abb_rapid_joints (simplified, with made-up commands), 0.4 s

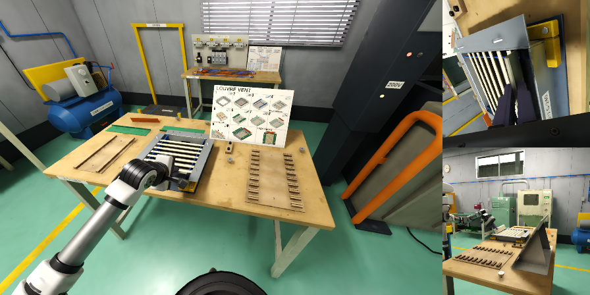R joints -101 73 79 134 111 67 71, 676 178 90, 70 -12 -70, -69 15 -71, 6. Torso joints 546. Base. Head 0 39. Camera 256 0 549, 78 0 -63, 0 -100 0
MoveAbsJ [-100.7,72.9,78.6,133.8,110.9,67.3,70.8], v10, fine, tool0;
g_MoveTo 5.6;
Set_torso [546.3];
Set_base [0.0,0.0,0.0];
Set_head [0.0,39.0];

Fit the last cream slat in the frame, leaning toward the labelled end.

MoveAbsJ [-103.1,71.2,80.6,134.0,110.5,66.1,73.1], v40, fine, tool0;
g_MoveTo 0.0;
Set_base [0.1,0.1,0.0];
